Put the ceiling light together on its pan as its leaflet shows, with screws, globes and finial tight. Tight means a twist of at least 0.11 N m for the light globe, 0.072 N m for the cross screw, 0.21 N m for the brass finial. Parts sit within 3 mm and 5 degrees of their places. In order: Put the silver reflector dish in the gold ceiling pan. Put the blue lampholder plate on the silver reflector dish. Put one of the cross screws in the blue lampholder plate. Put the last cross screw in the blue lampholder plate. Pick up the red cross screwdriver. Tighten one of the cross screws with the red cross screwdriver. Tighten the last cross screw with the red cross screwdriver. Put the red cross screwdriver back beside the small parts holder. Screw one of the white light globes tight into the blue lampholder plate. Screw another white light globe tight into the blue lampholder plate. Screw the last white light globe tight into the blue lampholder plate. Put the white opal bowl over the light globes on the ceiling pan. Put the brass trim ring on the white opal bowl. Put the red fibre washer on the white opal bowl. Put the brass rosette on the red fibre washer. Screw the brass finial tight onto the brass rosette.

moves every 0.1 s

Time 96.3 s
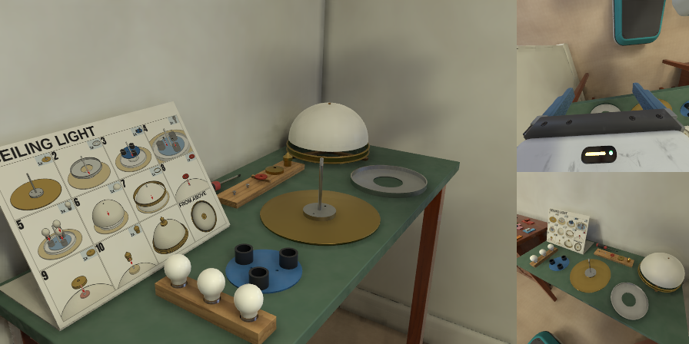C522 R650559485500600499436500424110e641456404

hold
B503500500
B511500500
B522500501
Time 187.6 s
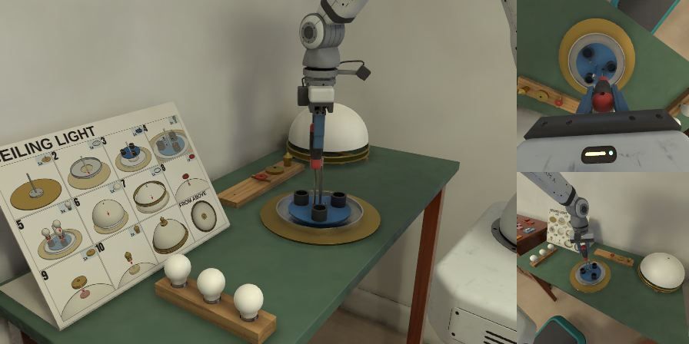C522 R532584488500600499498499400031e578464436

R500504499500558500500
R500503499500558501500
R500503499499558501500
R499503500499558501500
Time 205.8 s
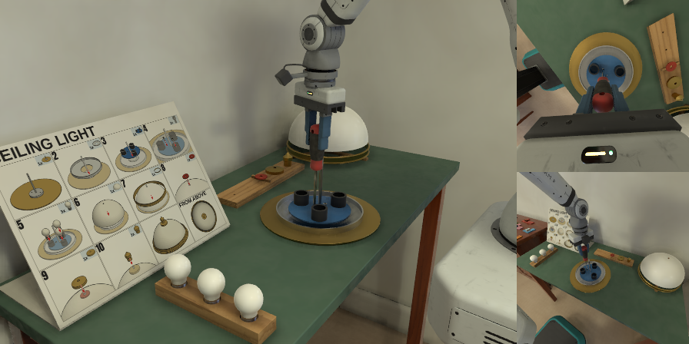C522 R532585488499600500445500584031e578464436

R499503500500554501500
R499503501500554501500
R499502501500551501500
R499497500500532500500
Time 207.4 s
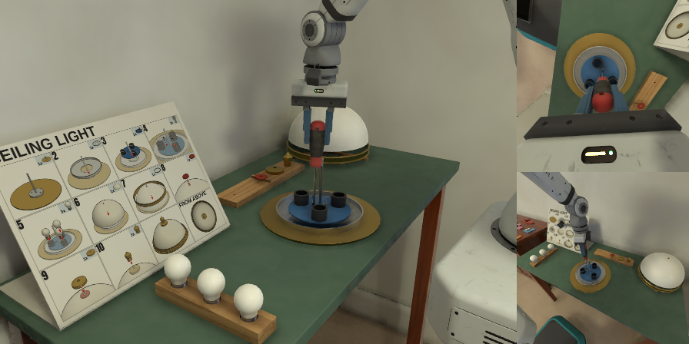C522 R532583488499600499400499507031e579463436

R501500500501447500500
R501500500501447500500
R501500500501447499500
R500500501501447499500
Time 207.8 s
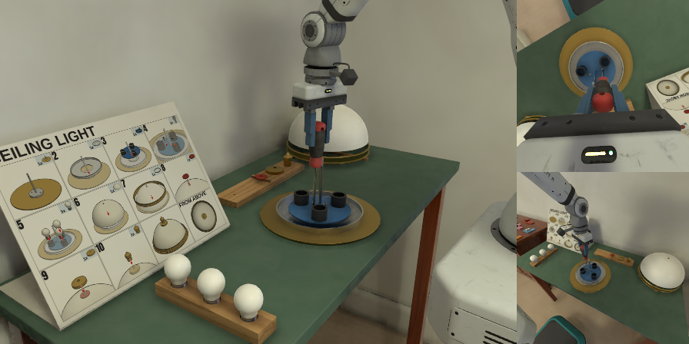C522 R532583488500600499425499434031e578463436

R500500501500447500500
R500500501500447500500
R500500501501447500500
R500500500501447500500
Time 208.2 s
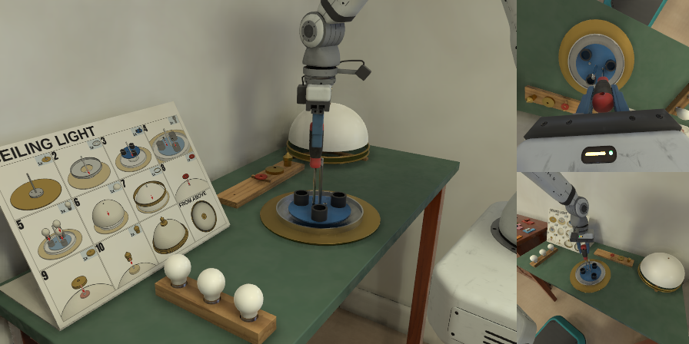C522 R532584488500600500494500400031e578464436

R500499500500447500500
R500499500500447500500
R499500500501448500500
R499500500501447500500
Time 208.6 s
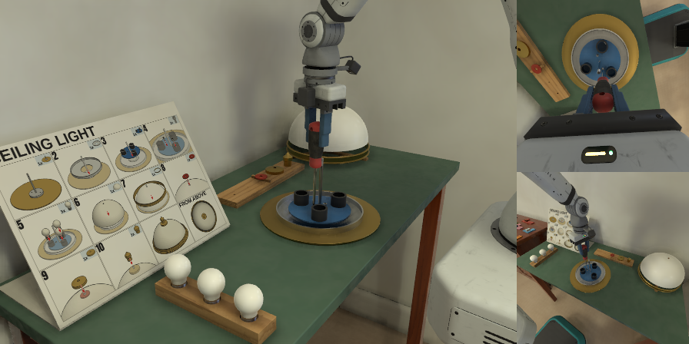C522 R532584488500600500567500425031e578464436

R500500500501451500500
R500502500500469500500
R500504500
R500505500500498500500
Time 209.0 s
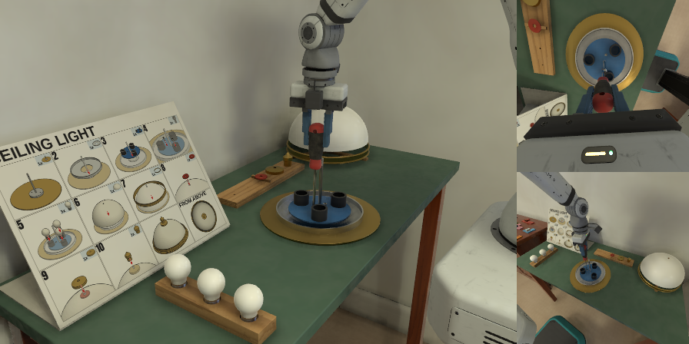C522 R532584488500600500593500464031e578464436

R500504500
hold
hold
R500503500500522500500
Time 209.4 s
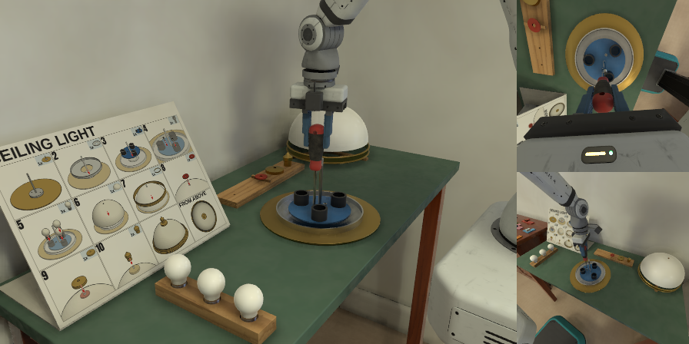C522 R532585488501600500594500465031e577464437

R500503500500544500500
R501503500500553501500
R501503500499554501500
R500503500499554500500
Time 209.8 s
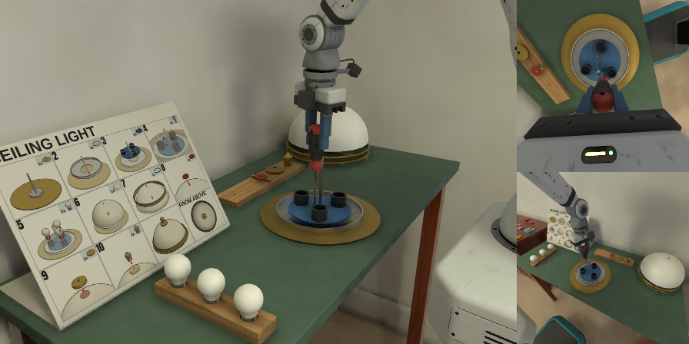C522 R532585488500600500548500413031e578464437

R500503499499554500500
R500503499500554500500
R500503499500554501500
R500503500499554501500
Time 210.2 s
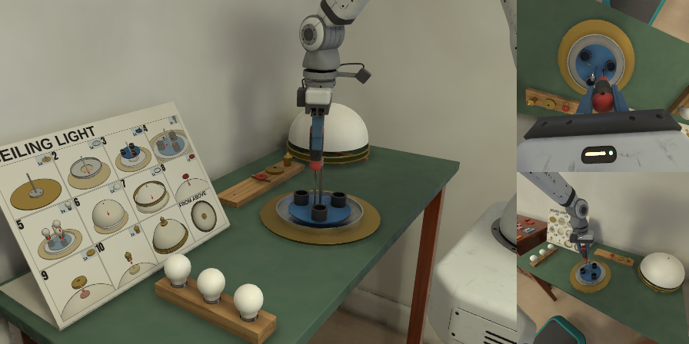C522 R532585488500600500472500404031e577464437

R500503500499554501500
R499503499499554501500
R499503499500554500500
R499503499499554500500
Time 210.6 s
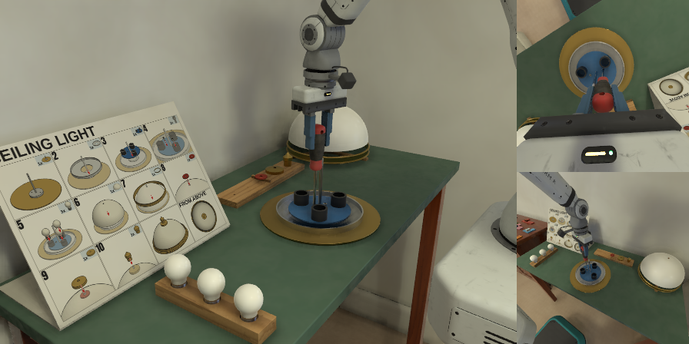C522 R532585488500600500412500452031e578464436

R499503500499554501500
R499503500500554501500
R499503500500554501500
R499503500500554501500
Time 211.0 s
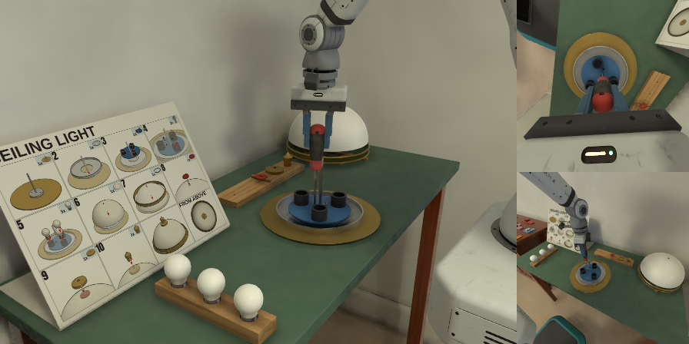C522 R532585487500600500404500529031e577464436

R499503500500554501500
R499503500500554501500
R499503500500554501500
R499503501500554501500
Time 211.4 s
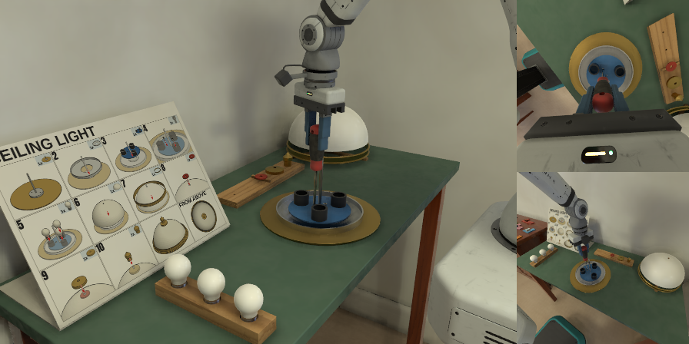C522 R532585487500600500454500589031e577464436

R499503501500554501500
R500503501500554501500
R500502501500550501500
R500497500500532501500
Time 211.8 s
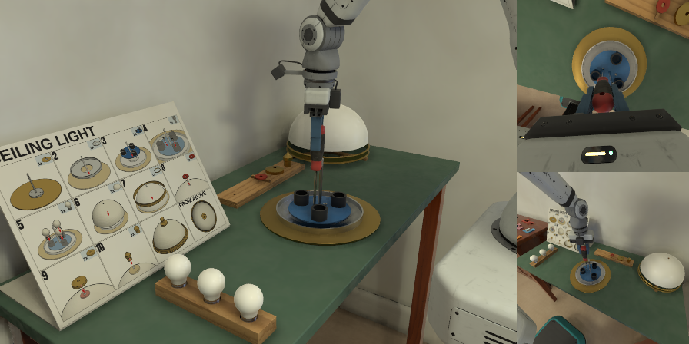C522 R532585488500600500528500596031e577464436

R499493500500509500500
R500493500500481500500
R500497499501459500500
R500499499501449500500
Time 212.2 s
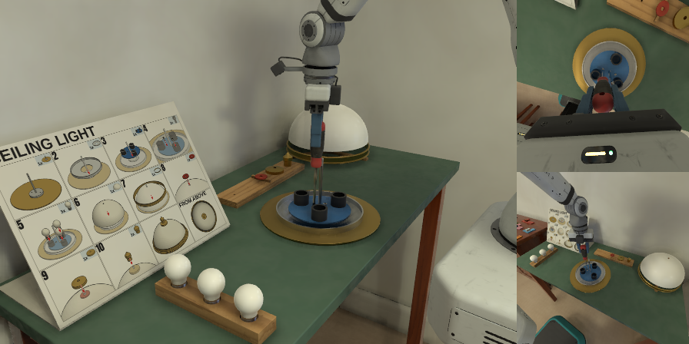C522 R531583488499600501508500600031e578463435

R500499499500447500500
R501500500500447500500
R501500500500448500500
R501500500500447500500
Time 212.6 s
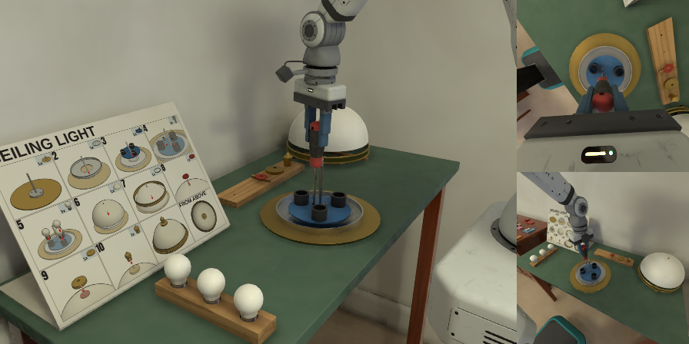C522 R532583488499600500435499576031e578463435

R501500500500447500500
R501500500501447500500
R501500500501447500500
R501500500500447500500
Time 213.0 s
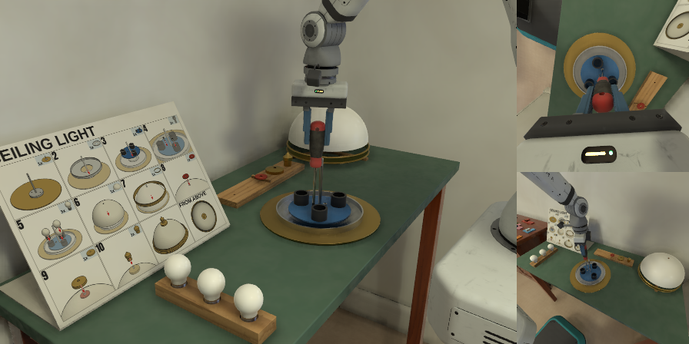C522 R532583487499600500400499507031e579463436

R501500500500447499500
R500500500501447500500
R500500500501447500500
R501500501500447500500
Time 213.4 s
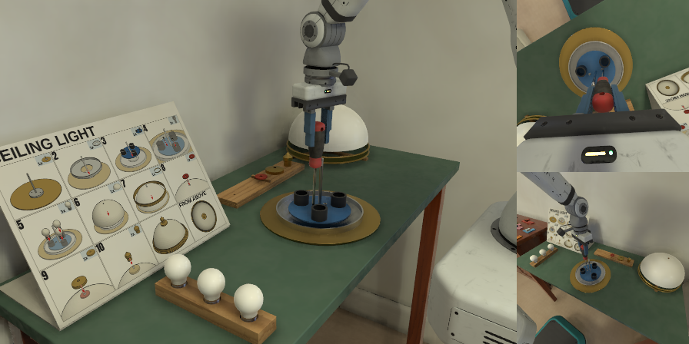C522 R532584488500600499425499434031e578463436

R500500501500447500500
R500500501501447500500
R500500500501447500500
R500500500501447500500
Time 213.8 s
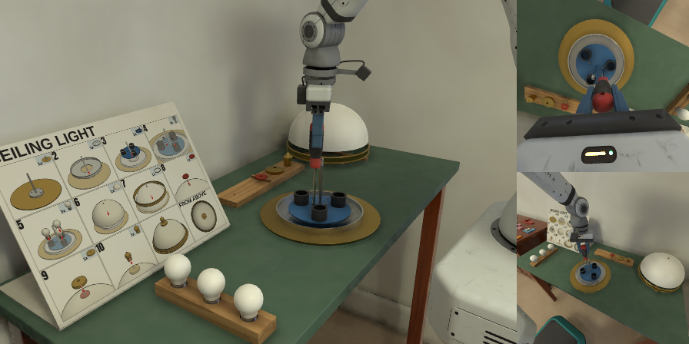C522 R532584488500600499494499400031e578464436

R500500501501447500500
R500499500501448500500
R499499500500448500500
R499500500500447500500
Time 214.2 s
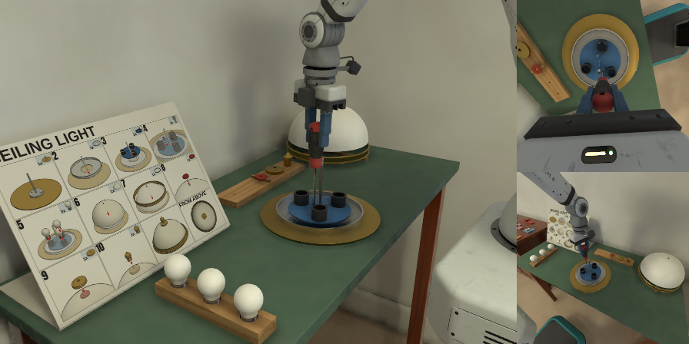C522 R532584488500600500559500419031e578464436

R500501500501450500500
R500502500501469500500
R500504500500489500500
R500505500
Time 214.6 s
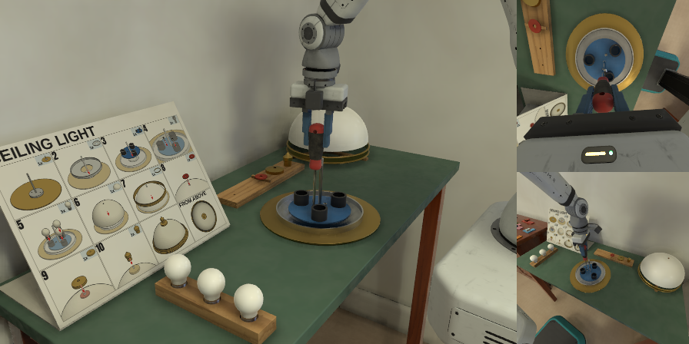C522 R532585488500600500593500464031e577464436

R500504500
hold
hold
hold
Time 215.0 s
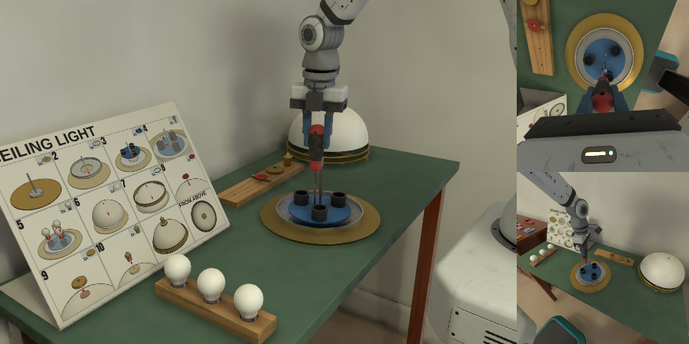C522 R532585488500600500593500464031e577464437

R500503500500522500500
R500503500500544500500
R500503500500553500500
R500503500500554500500
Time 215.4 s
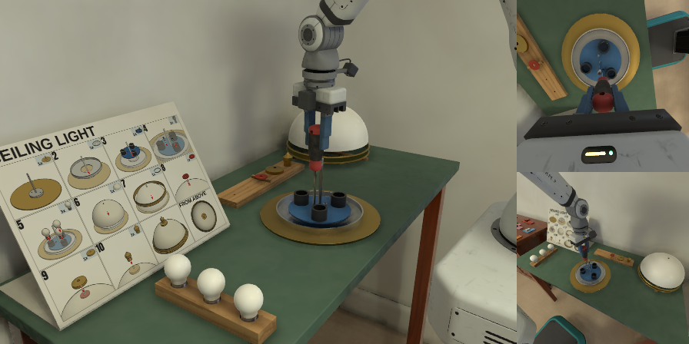C522 R532585488501600500565500424031e577464437

R500503500500554501500
R500503500500554501500
R500503499499554501500
R500503499499554501500
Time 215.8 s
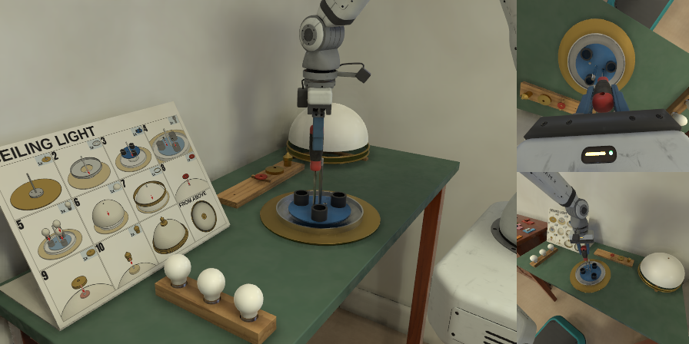C522 R532585488501600500491500400031e577464437

R500503499500554501500
R499503499499554500500
R499503500499554500500
R500503500499554501500
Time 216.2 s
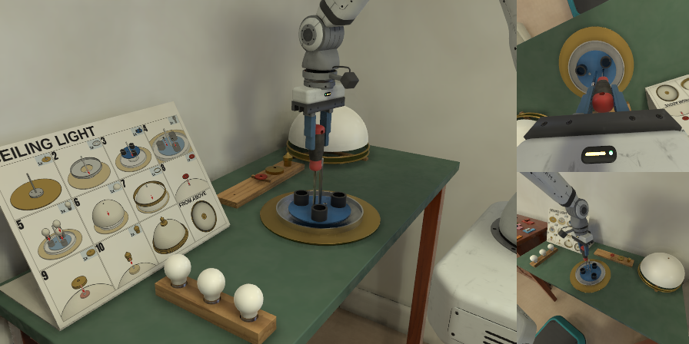C522 R532585488500600499417500444031e577464437

R500503499500554501500
R499503499500554501500
R499503500500554501500
R500500500500494500500
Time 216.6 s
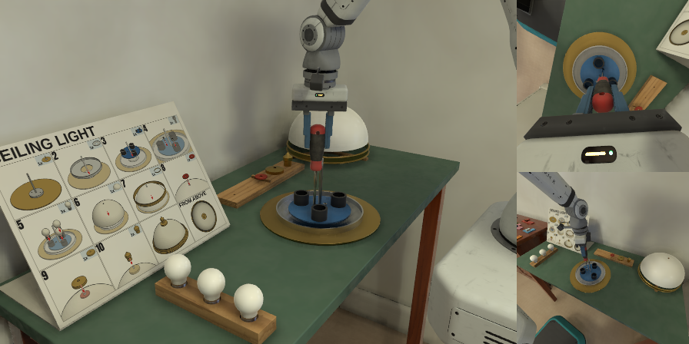C522 R532585487500600500400500510031e578464436

hold
hold
R500500500
hold
R500499500500500500505
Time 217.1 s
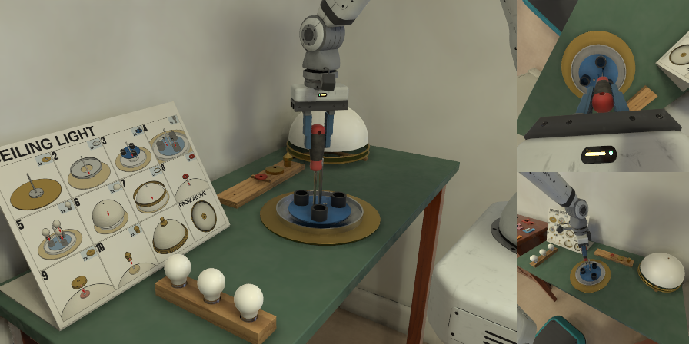C522 R532585487500600500401500485031e578464436

R500490500
R500479500500499500500
R498469501499496500500
R494467505499492500500
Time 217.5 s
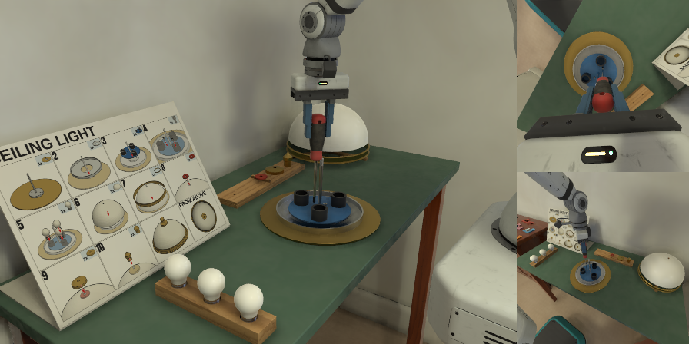C522 R532579487500600499401500483031e580462433

R483478513496481498500
R473493521493467497500
R465505528492457495500
R462509531492453494500
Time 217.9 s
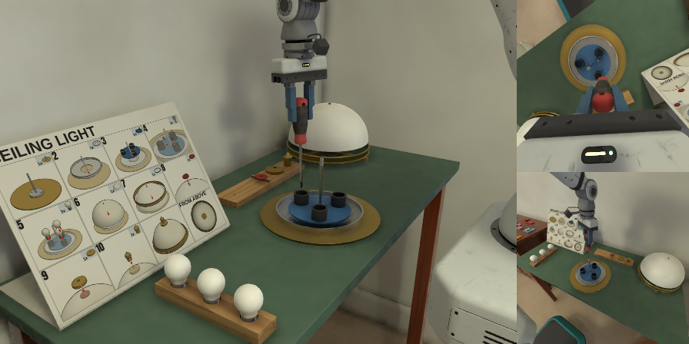C522 R523572494505600492414500449031e572468441

R462510532493451493500
R462511534495451492500
R462511535497451490500
R462510536499451490500
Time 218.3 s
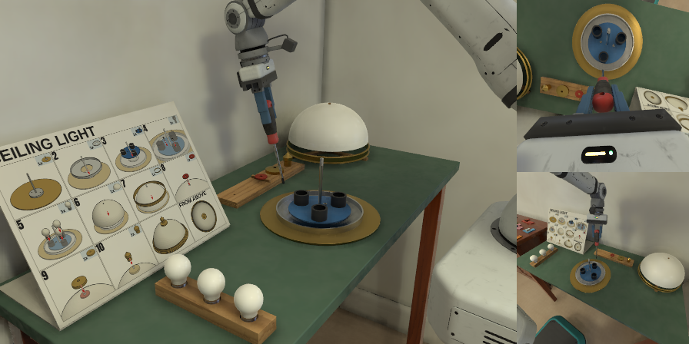C522 R505577511526596494478500402031e553488454

R461510537501450490500
R460510538503450490500
R460510537506453491500
R461511536507455493500
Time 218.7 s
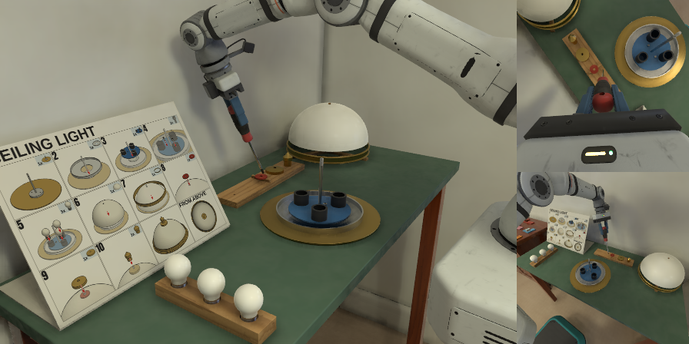C522 R488582526536591519548499412031e538510458

R466513531507461494500
R472517526506468495500
R482523516504480498500
R492526507502491500500
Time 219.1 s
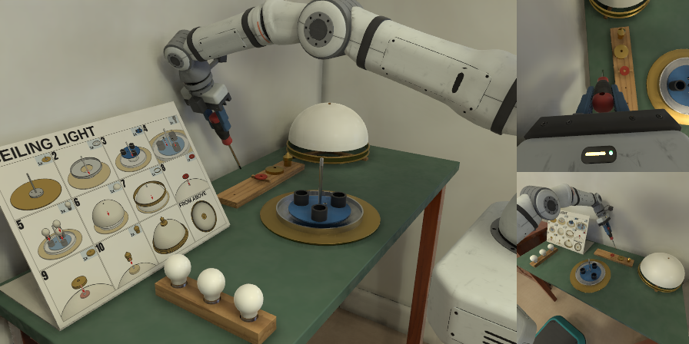C522 R476590537529587541582499443031e532522458

R498517502
R500506500
R500500500
hold
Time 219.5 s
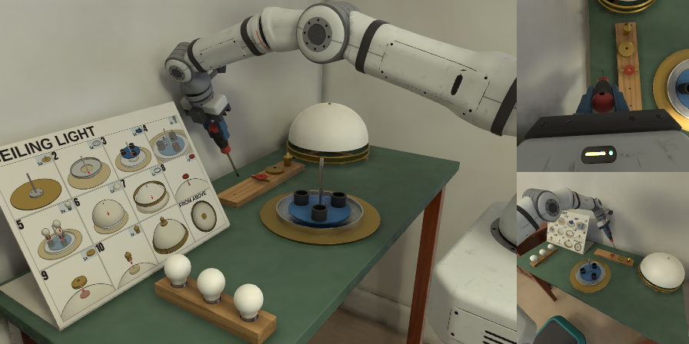C522 R476594538527587542584500445031e532523459

R500501499
R496508492495500503500
R490516484489500507500
R486526478484500510505
